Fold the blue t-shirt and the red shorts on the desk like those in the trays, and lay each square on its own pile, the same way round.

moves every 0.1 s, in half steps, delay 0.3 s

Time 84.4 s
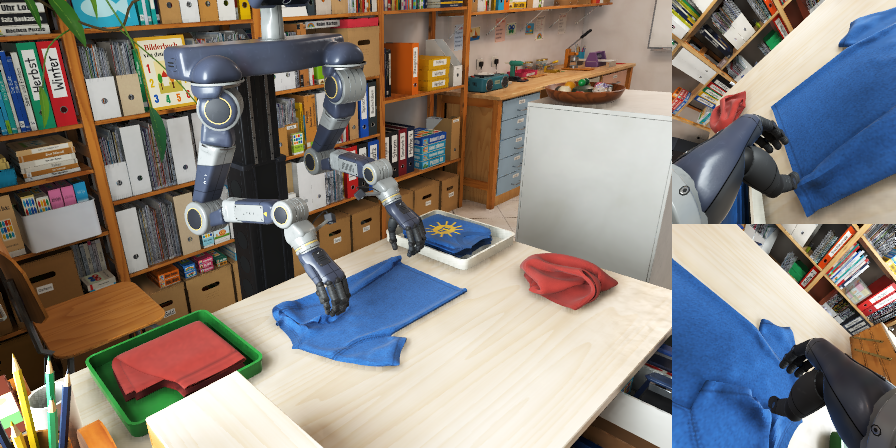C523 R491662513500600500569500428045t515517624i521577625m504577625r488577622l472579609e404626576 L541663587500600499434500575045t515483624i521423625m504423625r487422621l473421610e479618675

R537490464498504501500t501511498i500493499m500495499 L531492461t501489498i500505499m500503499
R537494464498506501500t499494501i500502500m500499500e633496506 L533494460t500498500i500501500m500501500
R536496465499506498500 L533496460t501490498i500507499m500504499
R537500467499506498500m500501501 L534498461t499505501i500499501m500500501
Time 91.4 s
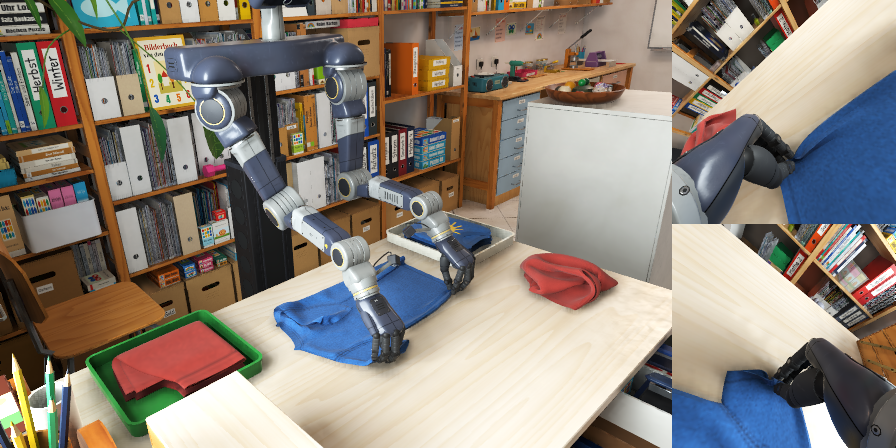C523 R522676482500600499556499417000t515537624i522551626m504551626r488547621l472549609e458620570 L572677551501600499434502575000t515466624i521452625m502454625r487453622l473451609e506628638

R480474522495498496500 L491490509495500496500
R479474525494498497500 L490490507495500496500
R477476526494498497500 L491490509495500496500
R477476524495498496500 L491488509493500495500
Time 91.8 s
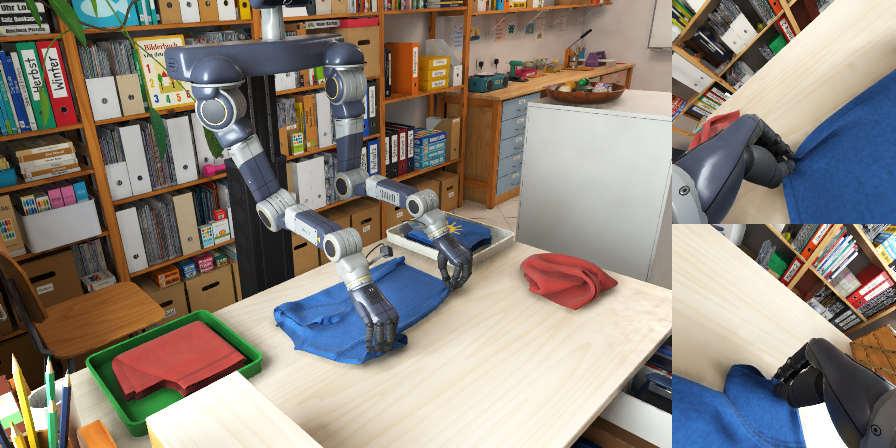C523 R519671485503600495557495418000t515537624i522551626m504551626r488547621l472549609e453622574 L571675553503600496434505575000t516465624i521451625m503454625r487453622l473451609e504628641

R475476525495498496500 L490490512493500495500
R476476527495498496500 L490490512494500494500
R476476527494500497500 L489490513495500496500
R474474528494500497500 L488490511494500497500
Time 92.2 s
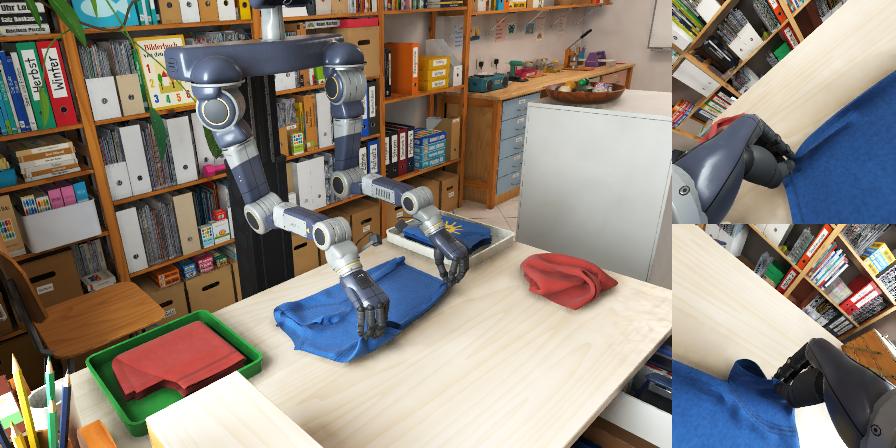C523 R515665490506599491558489419000t515537624i522551626m504551626r488547621l472549609e444626577 L569672554507599492434511575000t516465624i521451625m503454625r487453622l473451609e501628644

R474474528494498497500 L489490513493500495500
R474474528494496494500 L487490514494500494500
R472474529494498494500 L485490515494500494500
R472478529493498495500 L485490515494500494500
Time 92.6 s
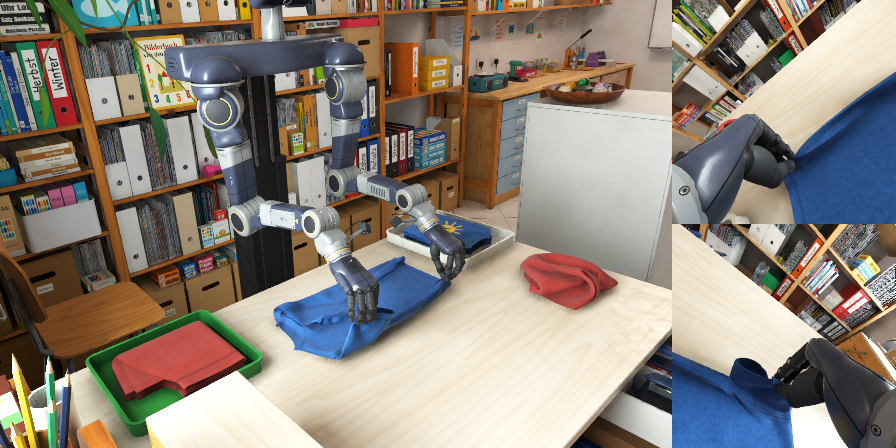C523 R510659495509599486558483420000t515538624i522551626m504551626r488547621l472549609e433628578 L568670556510599487435516574000t516465624i521451625m503454625r487453622l473451609e498628648

R472480529493498495500 L486492517492500493500
R472484529493498495500 L486494517492500493500
R472488529493498495500 L486498517493500495500
R473496530493496495500 L486500517493500495500
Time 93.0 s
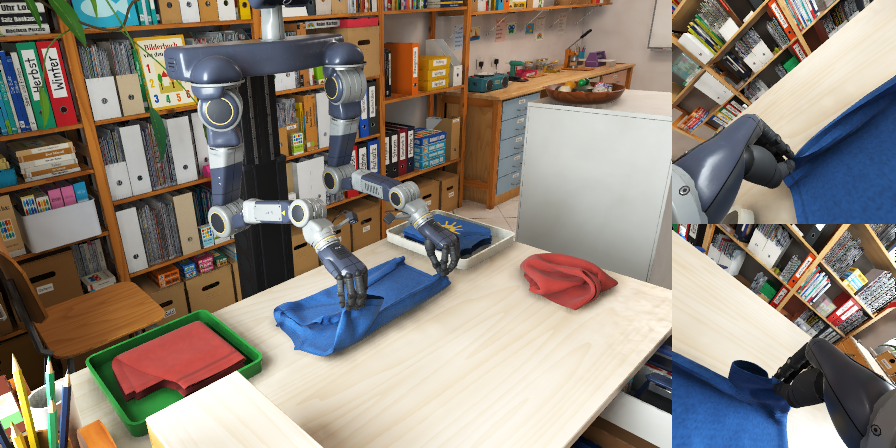C523 R506653499513597482559478422000t515538624i522551626m504551626r488547621l472549609e419628577 L565667558514598484436522573000t516465624i521451625m503454625r487453622l473451609e494628653

R471502531491496496500 L486502517492498493500
R470508529490498494500 L484502517493498490500
R470512529489498492500e465486489 L483504518491500491500
R470516532489496492500 L484506520491500491500
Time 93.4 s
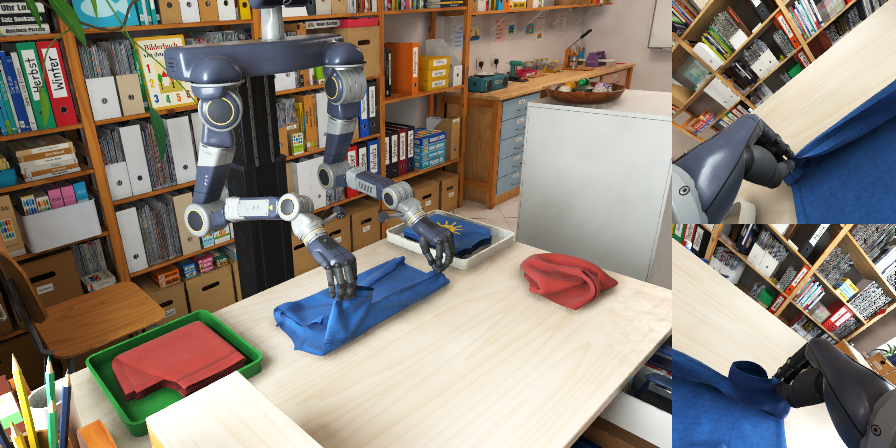C523 R501650505518596478560471425000t515538624i522551626m504551626r488547621l472549609e405626574 L563666561518596478437529572000t516465624i521451625m503454625r487453622l473451609e490626659

R471520534489496492500 L484508520491500491500
R470522532491496491500 L484508517492500493500
R471524531492496493500 L484508517492500493500
R471524531492498493500 L486508517492500493500
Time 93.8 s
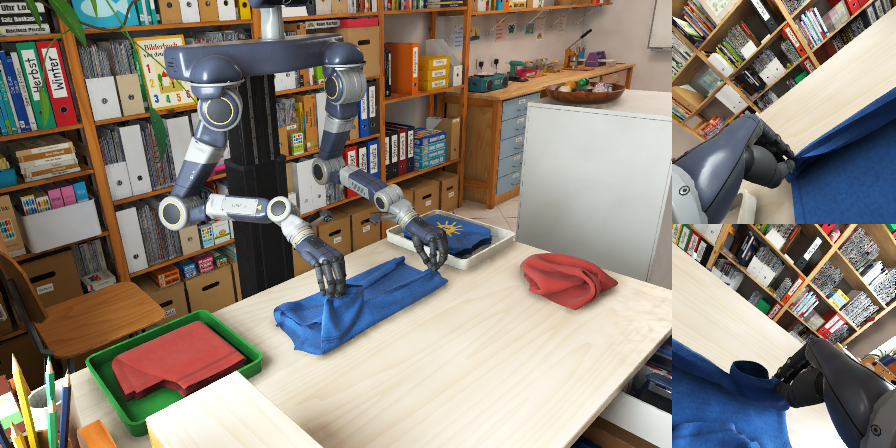C523 R495652511524593471560463429000t515538624i522551626m504551626r488547621l472549609e389620572 L560666564525593472438538569000t516465624i521451625m503454625r487453622l473451609e485624665

R471526531492500493500 L487510514492500493500
R472526529491500496500e500500513 L488510511492500493500
R474526528491500496500e503502510 L490510512492500493500
R476530527493500495500 L492512511494500494500
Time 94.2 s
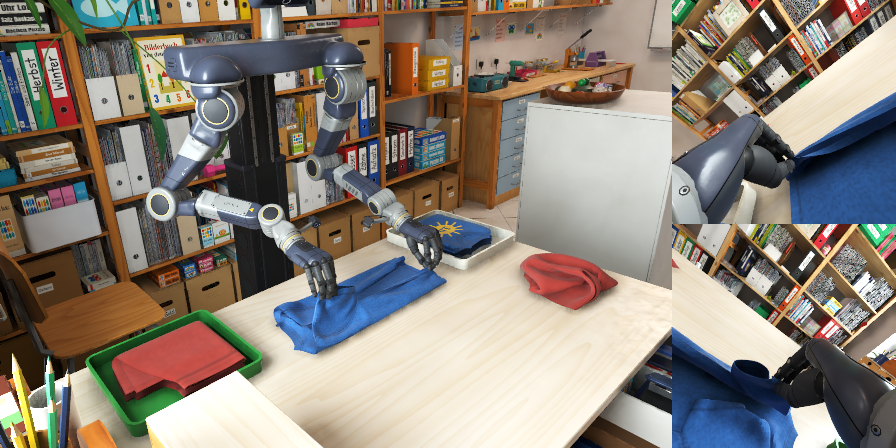C523 R490656517530589466559455433000t515538624i522551626m504551626r488547621l472549609e381615577 L558667567530589466441545567000t516465624i521451625m503454625r487453622l473451609e480621668

R476532527494500494500 L490514510494500494500
R477532526494500494500 L491514509493500495500
R478530523493500495500 L492514506493500495500
R484528520494500494500 L492514506495500496500
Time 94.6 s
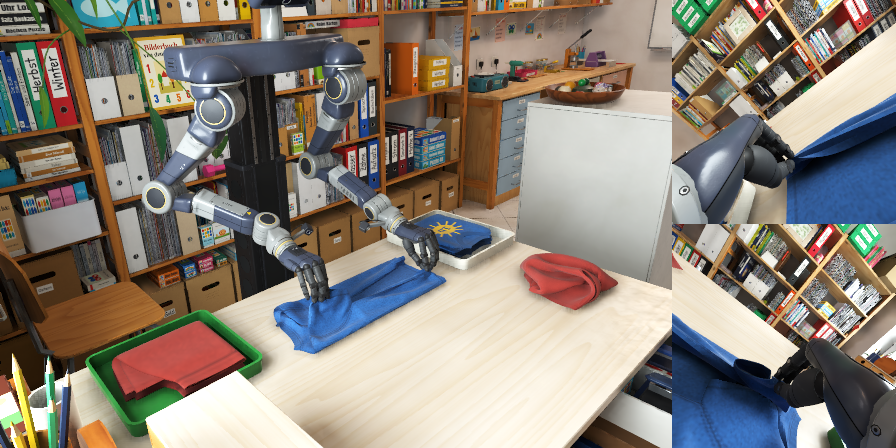C523 R485661522533586461557449436000t515538624i522551626m504551626r488547621l472549609e376612582 L556669569534586461443551564000t516465623i521451625m503454625r487453622l473451609e475620668

R485526519495500496500 L494512506496500497500
R486524517 L496512505496500497500
R489522513497500499500 L498510505
R490518510 L498508505497500499500
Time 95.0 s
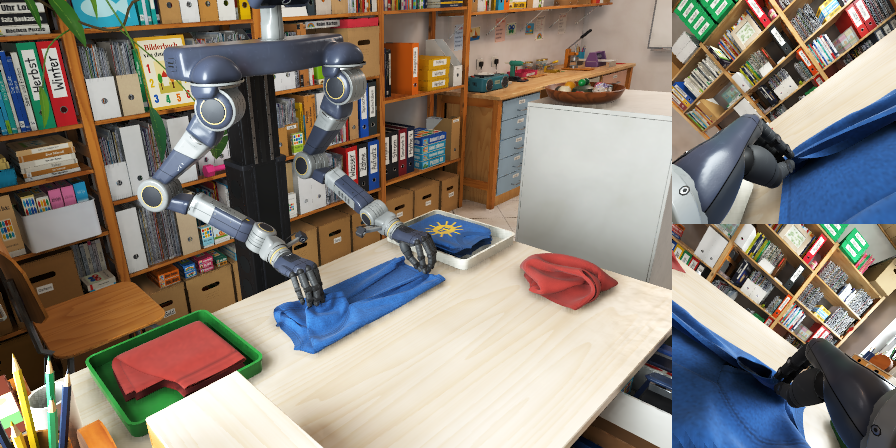C523 R481667526538582457554443438000t515538624i522551626m504551626r488547621l472549609e374609581 L555672570537582457445557562000t516465623i521451625m503454625r487453622l473451609e471619666

R493512508499500498500 L497506504
L499504503499500498500
R497504504
hold
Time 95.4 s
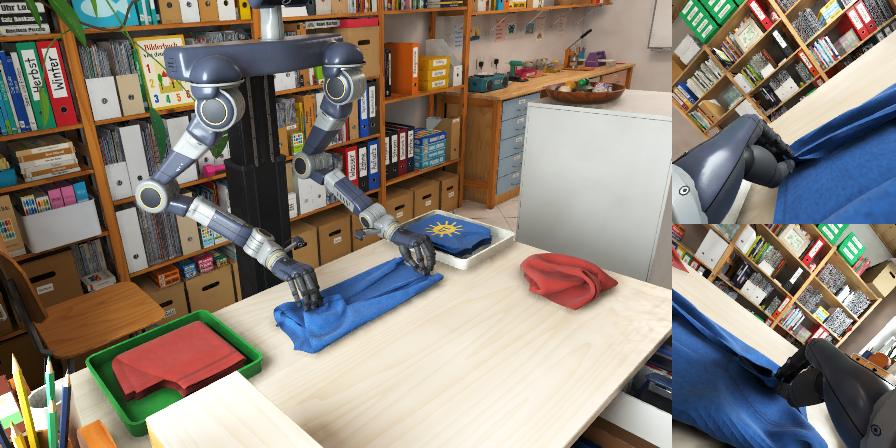C523 R479670528539581456554442439000t515538624i522551626m504552626r488547621l472549609e373609579 L554673571538581456446558560000t516465623i521451625m503454625r487453622l473451609e470619665

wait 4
R496502502502500504500t504528487i497483493m500493496r499503501l500502501 L497502504504500503500t503473489i498516493m502505496r500498500l499498501
R496502502506500508500t502510495i498499498m500505498r500507500l498511502 L497500504506500506500t501490496i500498500m501492500r500493500l498490502
R497502504509500509500t501489500i499517500m500513500r498526502l499522501 L499500503508500507500t500509500i500483501m501477501r498474502l499478501
R496502505509500509500t501481500i500521499m501517500r499527501l501523500 L499500503509500509500t499517501i500477501m501478501r500475500l501480500
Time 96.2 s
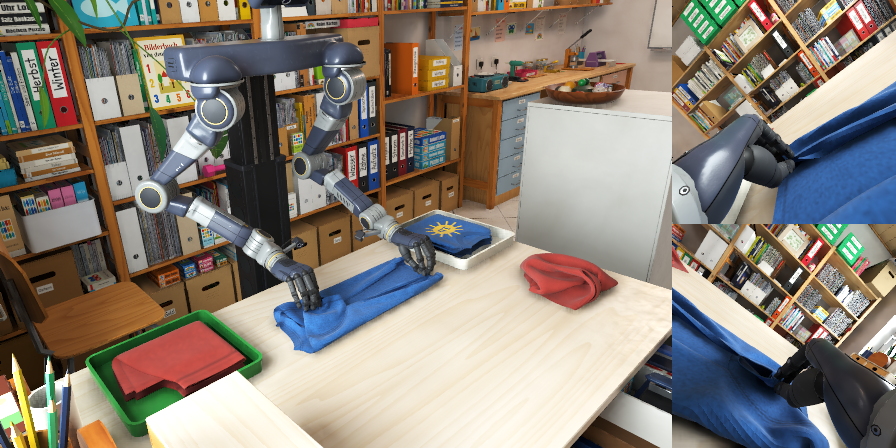C523 R479671529539581456554441439000t515538624i522551626m504552626r488547621l472549609e373609578 L554673571539581456446559560000t516465623i521451625m503454625r487453622l473451609e470619665

R494504506510500510500t501477501i500520499m501514500r501518500l502515499 L499500503510500510500t499519502i499479499m501486499r501482499l501487499
R495504507510500510500t500488501i500510500m500511500r501506498l502508499 L497502504510500510500t500510501i500488499m500491499l502493499
R493504508510500510500t500497500 L497500504512500510500t500503500l501494499
R492504506510500510500e522518507 L496500505513500511500m500496500e554518498
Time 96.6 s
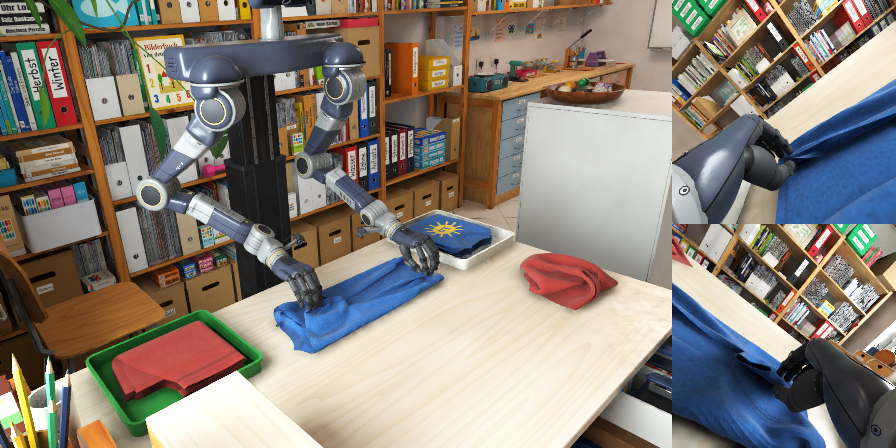C523 R479671529534586461557448436019t515530624i521565626m504564625r486569623l471569610e373609582 L554673571535585461444552564020t515471623i521437627m504435626r486431623l471432611e472619667

R492504506513500511500e521518493 L495502503514500513500
R495504507514500513500 L495504503516500512500
R493506508514500513500 L494504506517500514500
R491506509514500513500 L492504506517500516500
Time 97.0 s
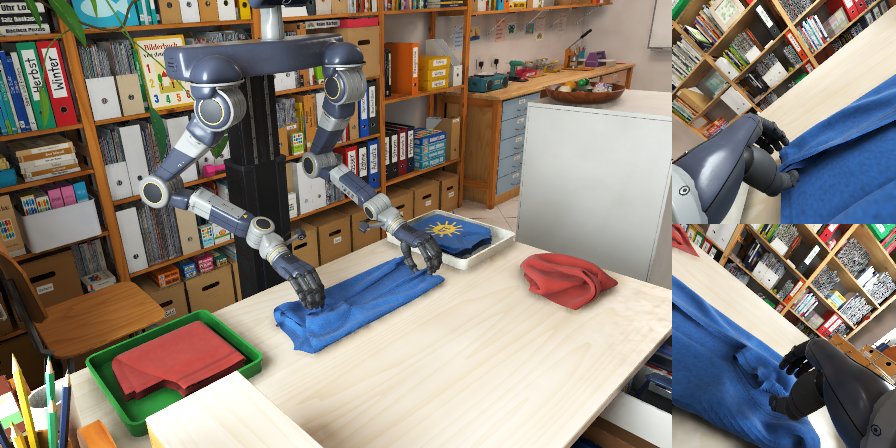C523 R478670530527591468561458432041t515519624i521575626m504574625r487575621l473577609e374608586 L554673572527591469440542568040t515481624i521426626m504426625r488425622l473424609e478620671

R490506510514500513500 L490506507517500514500
R490504512513500511500 L491504509516500512500
R489504513509500509500 L492504511512500510500
R488504516506500506500 L490504512508500507500
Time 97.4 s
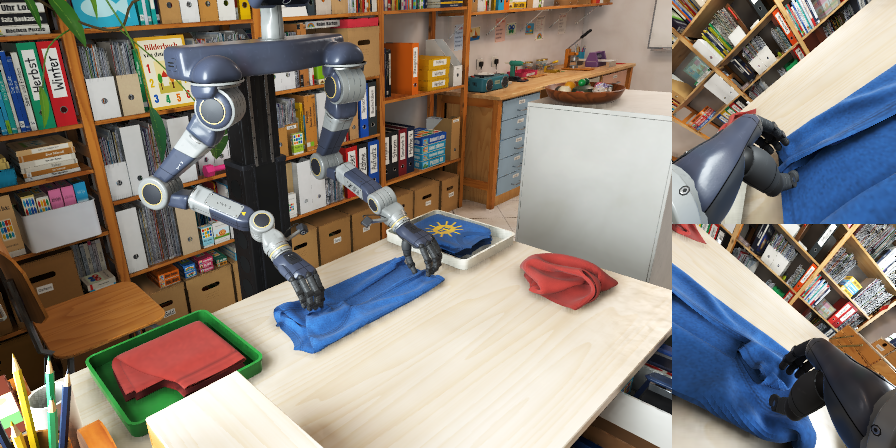C523 R477671531518596479564472428040t515519624i521575626m504574625r487575621l473577609e374609582 L553674573517597480436526572040t515481624i521425626m504426625r488425622l473423609e484621671

R486504517506500506500 L489502513505500504500
R486504517506500506500 L489502513505500504500
R485504515503500505500 L489504513505500504500
R485504515502500504500 L489504513505500504500
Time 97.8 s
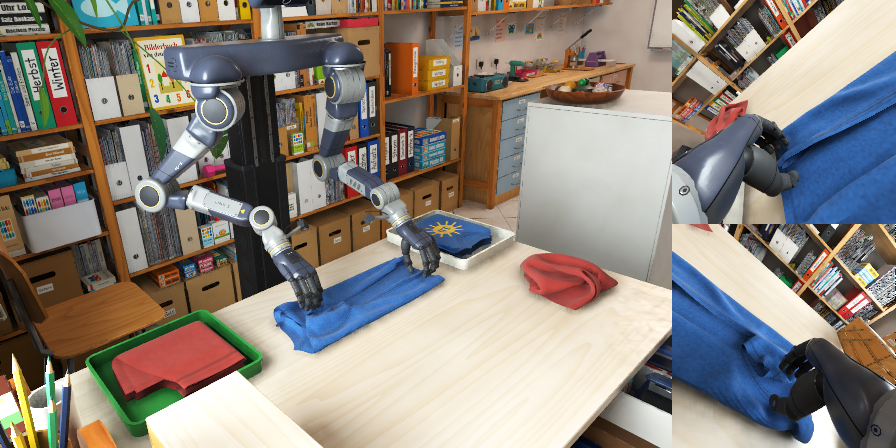C523 R475671533512598486565482427040t515519624i521575626m504574625r487575621l473577609e373609579 L551675575509599489434514574040t515481624i521425626m504426625r488425622l473423609e486622670

R489504513504500503500 L487502514505500504500
R491502509505500504500 L489500513504500503500
R495498507503500505500 L490498512504502503500
R499492507502498504500 L491494514504504503500
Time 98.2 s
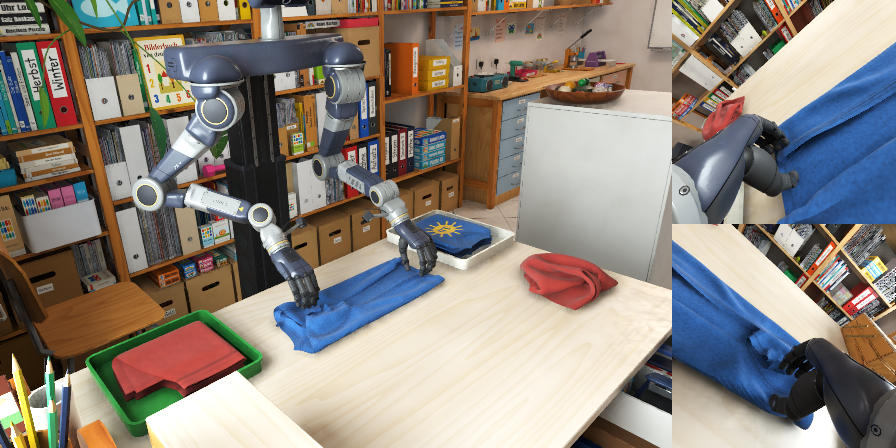C523 R473671536508599490566487426040t515519624i521575626m504574625r487575621l473577609e372608578 L549675577506600492434510575040t515481624i521425626m504426625r488425622l473423609e485622671

R505484509504494503500 L491484514504506503500
R507476512504490503500 L494476514504510503500
R510468515502486504500 L494468514504512503500
R511462517502486504500 L494464514504514503500
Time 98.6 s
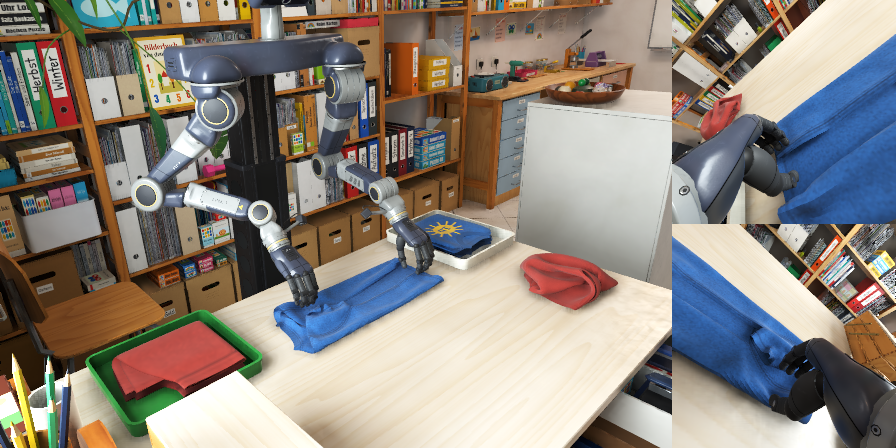C523 R472670538506600493567491426040t515519624i521575626m504574625r487575621l473577609e372608576 L547674580503600495435506576040t515481624i521425626m504426625r488425622l473423609e485621672

R514458517502486504500e531526465 L496460514504516503500
R514460517502486504500 L498460513504516503500
R508476514501490502500 L497476511503510501500
L497494506
